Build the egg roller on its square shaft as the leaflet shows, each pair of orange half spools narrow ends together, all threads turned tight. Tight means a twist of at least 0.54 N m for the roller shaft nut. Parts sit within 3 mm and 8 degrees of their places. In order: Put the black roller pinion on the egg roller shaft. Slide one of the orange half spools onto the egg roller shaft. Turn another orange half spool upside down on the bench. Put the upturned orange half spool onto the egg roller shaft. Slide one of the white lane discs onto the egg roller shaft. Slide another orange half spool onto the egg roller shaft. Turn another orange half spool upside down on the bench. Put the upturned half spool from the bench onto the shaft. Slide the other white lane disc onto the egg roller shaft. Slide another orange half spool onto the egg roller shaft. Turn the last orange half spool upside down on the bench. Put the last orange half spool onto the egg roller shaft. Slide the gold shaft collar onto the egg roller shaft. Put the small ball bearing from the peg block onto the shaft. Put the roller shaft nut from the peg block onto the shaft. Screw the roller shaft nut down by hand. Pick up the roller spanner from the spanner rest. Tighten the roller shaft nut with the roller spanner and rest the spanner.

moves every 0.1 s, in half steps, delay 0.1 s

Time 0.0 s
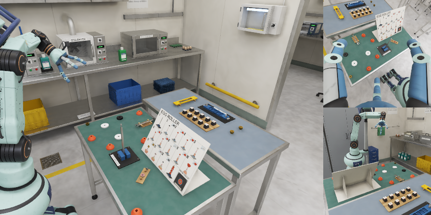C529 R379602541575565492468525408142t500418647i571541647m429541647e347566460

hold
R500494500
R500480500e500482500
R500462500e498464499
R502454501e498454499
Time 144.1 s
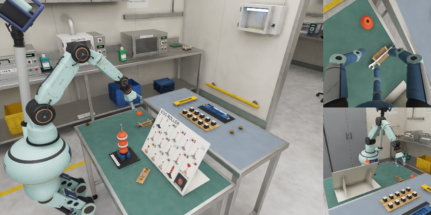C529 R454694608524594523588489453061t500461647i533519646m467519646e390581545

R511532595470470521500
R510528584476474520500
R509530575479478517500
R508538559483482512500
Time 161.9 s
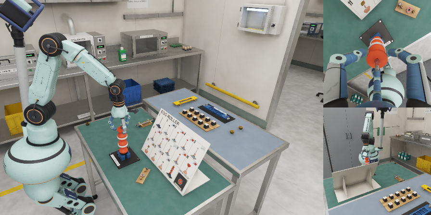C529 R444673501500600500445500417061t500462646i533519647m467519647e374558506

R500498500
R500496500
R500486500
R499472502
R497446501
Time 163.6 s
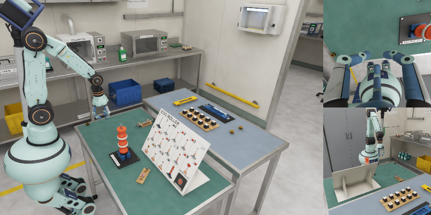C529 R405678543506600502501502400033t500475646i521512646m479512646e353553508

R422544587503454503500t500499501
R421544589503454503500
R420544587502454505500m499500500
R420544587500452504500
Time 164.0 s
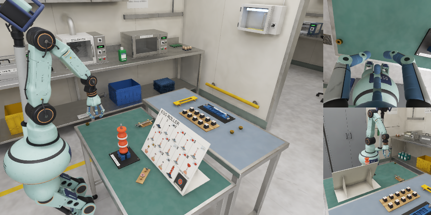C529 R389688561503600503535502406035t500474647i522513647m478513647e359555518

R423542586500454504500
R422542587498456504500
R424544584498458504500
R430558576498464504500
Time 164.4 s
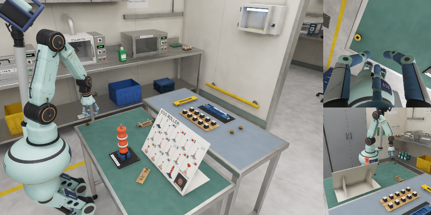C529 R372697580501600501564501423036t500474647i522513647m477513647e360561536

R443566562497472501500
R464558539500482500500
R485542517
R498524504
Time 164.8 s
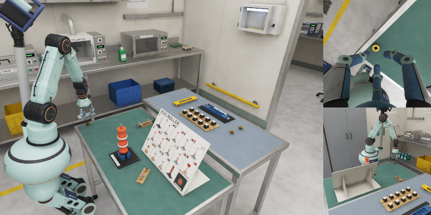C529 R362709590500600500577500436036t500474647i522513647m477513647e360569550

R500512500
hold
hold
hold
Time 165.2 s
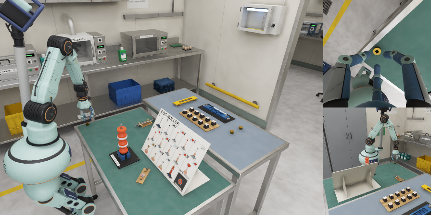C529 R362711590500600500577500436036t500474647i522513647m477513647e360570551

R500514500500506500500
R498528499500512500500
R498542499500518500500
R498550499499518502500
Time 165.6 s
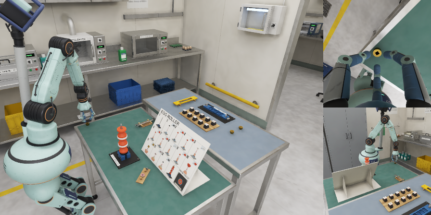C529 R361716590500600500571500430036t500474647i522513647m477513647e361573556

R498546499500512500500
R500532500500506500500
R500518500
hold
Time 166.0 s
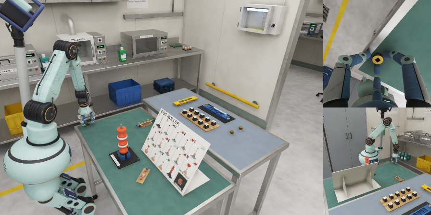C529 R361724590499600500567500426035t500474647i522513647m477513647e362578561

Rt500506500i496497500m504498500
hold
Rt500506500i496497500m504498500
Rt500506500i496497500m504498500
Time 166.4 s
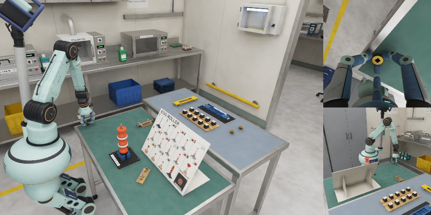C529 R361724590499600500567500426027t500480647i519511647m481511646e362578561

Rt500506500i496498500m504498500
Rt500503500i496497500m504498500
Rt500503498i497498498m503498498
Rt500506496i493495496m507496496
Rt500510495i489494494m511494494
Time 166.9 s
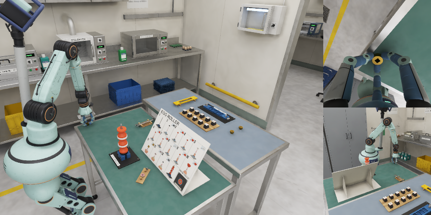C529 R361724590499600500567500426022t500482647i517510647m483510647e362578561

hold
Ri489494495
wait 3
R500490500
R501474498
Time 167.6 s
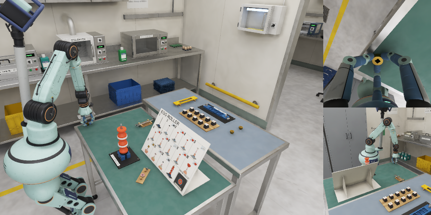C529 R361724590499600500567500426021t500483646i516510646m483510646e362578561

R509448491500502500500
R518428480498506499500
R540424457498516499500
R558436436498524499500
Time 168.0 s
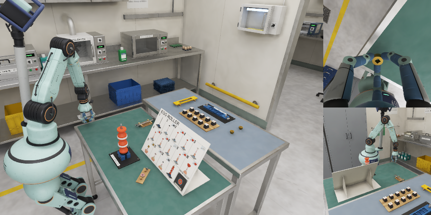C529 R364711587500600500564500423021t500483646i516510646m483510646e362568548

R570442424496530498500
R573448424495534497500
R573448424495536497500
R574448422496536498500
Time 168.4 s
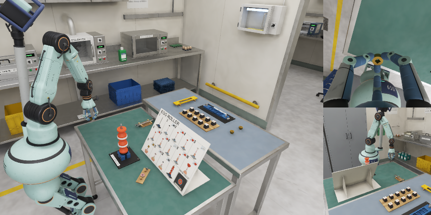C529 R379699571500600498544498410021t500483646i516510646m483510646e363560529

R574450422496536498500
R575448420495540497500
R575448420495542497500
R573448424496540498500
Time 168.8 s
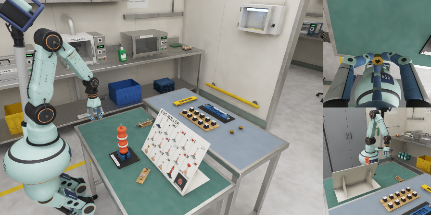C529 R395688554500600497517497402021t500483646i516510646m483510646e360555516

R576446421496542498500
R575448420496540498500
R576448421496542498500
R576448421498540499500
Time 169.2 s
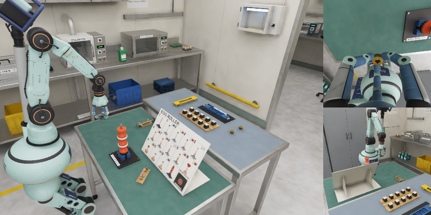C529 R410676538499600496487496401021t500483646i516510646m483510646e355553509

R575448420499538497500
R575446420501538498500
R575448418502536496500
R577452419502532496500
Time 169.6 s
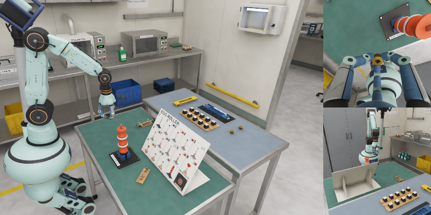C529 R426665521499600499459498409021t500483646i516510646m483510646e356553508

R574470422501522498500
R572486425501516498500
R555500444
R535506463
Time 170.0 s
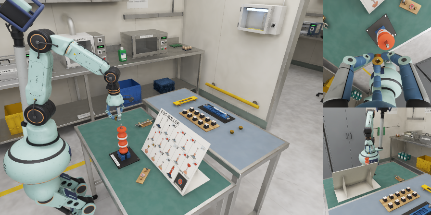C529 R441659505500600501446501416021t500483646i516510646m483510646e366555507

R515506483
hold
R501500498498500499500
hold
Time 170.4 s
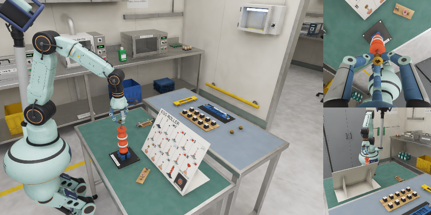C529 R444660502500600500446500416021t500483646i516510646m483510646e368556506

R502500501
R501502503500502500500
R501504503
R502506501498504499500
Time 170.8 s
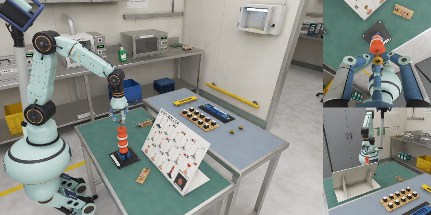C529 R444661502500600500445500416021t500483646i516510646m483510646e368556506

R502506501
R500508500500502500500
R500510500
R500510500
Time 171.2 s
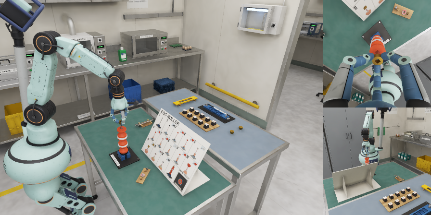C529 R445662502500600499444500417021t500483646i516510646m483510646e369556506

R500510500
R500510500
R500510500
R500510500
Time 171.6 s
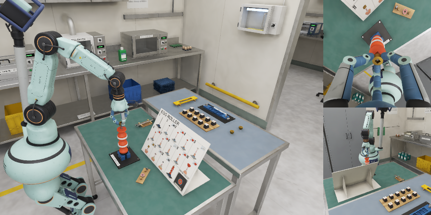C529 R445664502500600499444500417021t500483646i516510646m483510646e370557506

R500512500
R500512500
R500510500t500508497m510493495
R500510500
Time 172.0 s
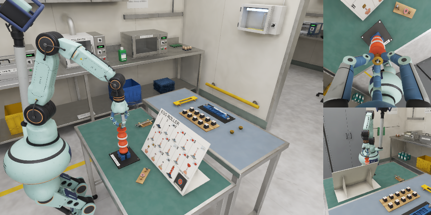C529 R445667502500600499444500417021t500483646i516510646m483510646e371557506

R500510500
hold
hold
hold
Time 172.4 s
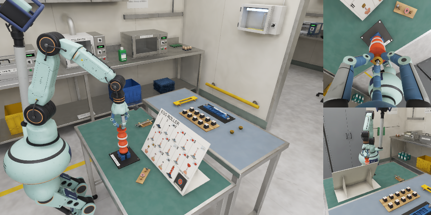C529 R445668502500600499444500417021t500483647i516510646m483510646e372557506

R500506500
R500512500
hold
hold
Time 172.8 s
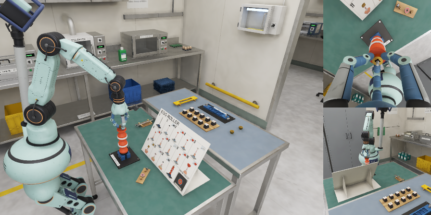C529 R444670502500600499444500417021t500483647i516510646m483510646e373558506

R502502501
hold
Rt500507497i490494495m510494495
Rt500497501i498499500m502499500
Rt500476506i517509505m485509505
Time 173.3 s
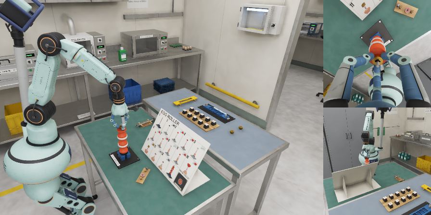C529 R445670502500600499444500417022t500483647i516510646m482510646e373558506

Rt500450504i539522505m462522505
Rt500447500i543524502m456526502
Rt500463496i533519497m464521498
Rt500481495i523513494m477513494
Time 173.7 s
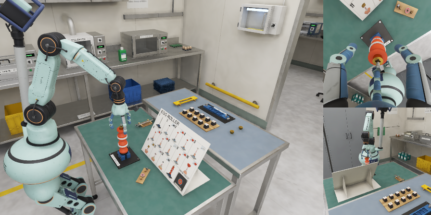C529 R445670502500600499444500417121t500428650i557533651m442534651e373558506

Rt500490497i514508496
hold
Rt500497499
Rt500498500
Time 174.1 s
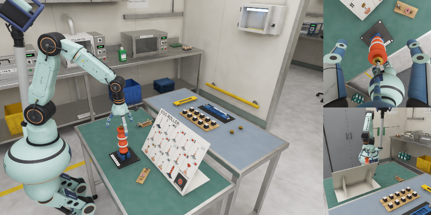C529 R445670502500600499444500417142t500418647i571541647m430541647e373558506

Rt500506500i495497500m505497500
R498498499t500513500i489494500m510494500
Rm510494500
R498498499t500509499i491495499m509495499
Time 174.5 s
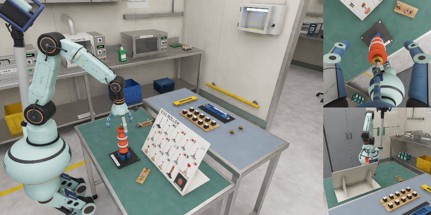C529 R444670502500600499444500417126t500429647i561536647m439535647e372558506

R500496500t500506500i491495500m509495500
R500486500t500505500i491494500m510494500
R501474498t500506500i490494500m510494500
R502454496500498496500t500507500i491494500m510494500
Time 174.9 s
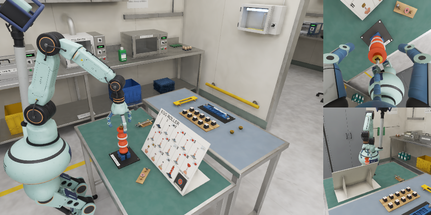C529 R445667501500600499444500417103t500436647i551529647m450529647e371557506

R506440492498494490500t500508500i490494500m510494500
R515458478493484472500t500508500i490494499m510494498
R523488464487476457500t500508500i490494496m510494494
R528508458481472450500t500509500i490494491m510494490
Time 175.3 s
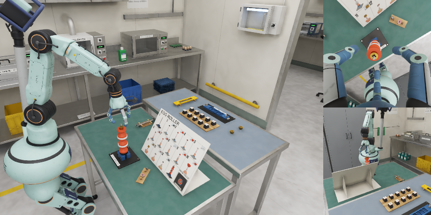C529 R448659497520598496453506412077t500446647i538522645m463521644e360554506

R532516455478470452500t500509500i488494487m511494488
R540532446474468457500t500511495i490495490m510494492
R546548438469466466500t500512491i491495495m509495496
R551566433471470487500t500512488i491495499m508495499
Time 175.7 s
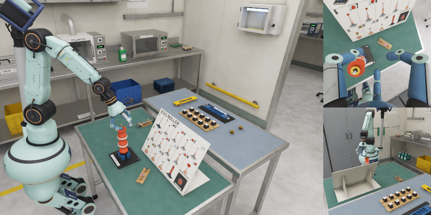C529 R457665485550586488477500403048t500460642i525515633m476514633e361554506

R552578436478476510500t500512490i495497499m505497499
R550586439488480530500t500509494i495497499m505497499
R547594442497484545500t500507498
R545596446506486554500t500505500i497498500m502499500
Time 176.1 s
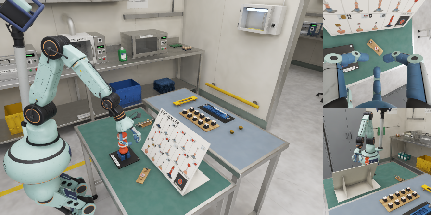C529 R468683472535593487494488401030t500473632i519511632m482510632e386564499

R542596451512488554500t500504500
R534598460516490547500t500503500i501500500
R523592473514492531500t500504499i498499499m503499499
R511568485509494515500t500503500i499500500m501500500
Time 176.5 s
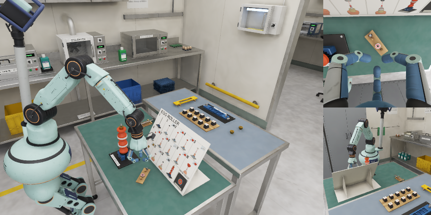C529 R474704464502600499505498400025t500478632i518510632m483510632e410584488

R503542495504498506500t500501499i497498499m503498499
R501520498t500501500i500500501m499500500
R500510500
Rm498501501
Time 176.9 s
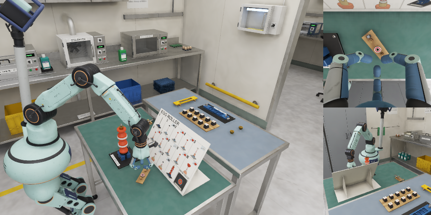C529 R474710464499600500506500400022t500480632i516509633m484509632e414589486

hold
Ri501500500
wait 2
R503514499
R503530499500502500500
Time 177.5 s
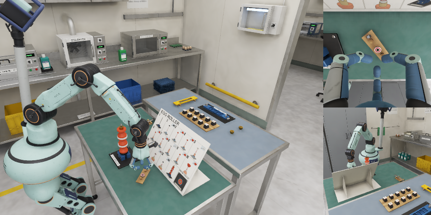C529 R474710464500600500506500400023t500480632i517510633m483510633e414590486

R503544499498504499500
R501550498498504499500
R500546500501504498500
R500536500
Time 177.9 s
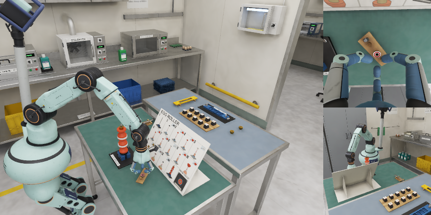C529 R475720463500600500503500400023t500480632i517510633m483510633e418595485

R500528500
R500522500
R500512500
hold
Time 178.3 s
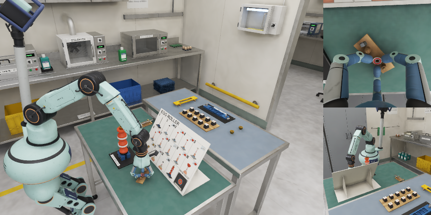C529 R475726463500600500502500400023t500480632i517510633m483510633e420598485

hold
R500500500
R500502500
Rt500505501i495498500m505497500
R500502500
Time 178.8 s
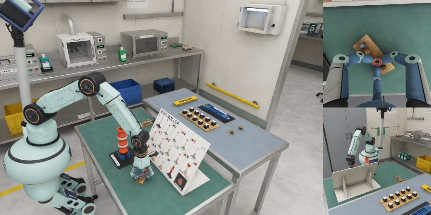C529 R475726463501600500502500400023t500480632i517509633m483510633e420598485

Rt500505500i495497500
Rt500500499i498499498m502499498
Rt500502497i495497496m505497496
R500504500t500503497
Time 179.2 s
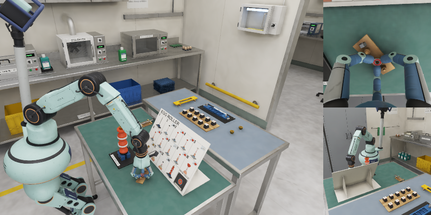C529 R475726463501600500502500400018t500483633i515508633m485508633e420598485

hold
R500504500
hold
Rt500502499
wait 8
R500500500
R500496500
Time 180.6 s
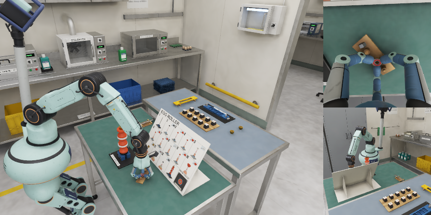C529 R475726463501600500502500400017t500483632i515508632m486508632e420599485

R500486500
R499472502
R495444506500504500500
R487418514499508502500
